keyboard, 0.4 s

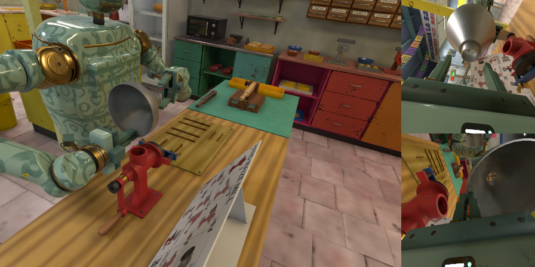R -159 355 554, 42 4 91, 1 -100 4, 6. L -95 284 689, -17 -1 -99, 0 100 -1, 67. Base. Camera 622, 5 51 86, 99 -10 0

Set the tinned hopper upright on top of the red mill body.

R> d1 r23 s7 k13 q1 l2 x6 L> d20 f14 w43
